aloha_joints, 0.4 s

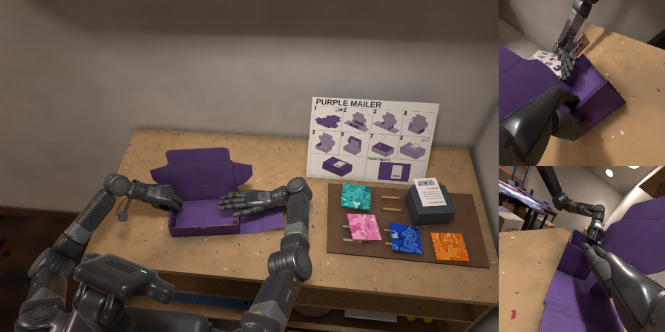R joints 63 15 -33 26 100 -95 -94, 558 -133 10, -14 47 -87, -2 88 47, 29, tips 55 104 74, 27 144 97, 4 153 102, -18 145 97, -40 122 87. L joints 51 31 -40 79 86 -69 -60, 549 116 44, 18 -18 -97, -11 97 -20, 4, tips 15 -39 123, 23 -58 125, 5 -58 124, -10 -43 56, -22 -42 51. Torso joints 276. Base. Camera -199 -300 1241, 62 11 -77, 12 -99 -5
[0.895, 0.537, -0.706, 1.386, 1.496, -1.207, -1.056, 0.04, 0.015, -0.039, 0.123, 0.023, -0.058, 0.125, 0.005, -0.058, 0.124, -0.010, -0.043, 0.056, -0.022, -0.042, 0.051, 1.099, 0.268, -0.568, 0.448, 1.750, -1.650, -1.644, 0.31, 0.055, 0.104, 0.074, 0.027, 0.144, 0.097, 0.004, 0.153, 0.102, -0.018, 0.145, 0.097, -0.040, 0.122, 0.087, 0.276, 0.000, 0.000, 0.000]

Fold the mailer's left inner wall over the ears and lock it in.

[0.889, 0.529, -0.713, 1.364, 1.492, -1.205, -1.068, 0.00, 0.017, -0.060, 0.114, 0.021, -0.049, 0.121, 0.005, -0.049, 0.119, -0.011, -0.043, 0.056, -0.021, -0.041, 0.052, 1.119, 0.244, -0.587, 0.369, 1.731, -1.663, -1.640, 0.31, 0.057, 0.103, 0.074, 0.027, 0.144, 0.097, 0.004, 0.153, 0.102, -0.018, 0.145, 0.097, -0.042, 0.119, 0.086, 0.275, 0.000, 0.000, 0.000]
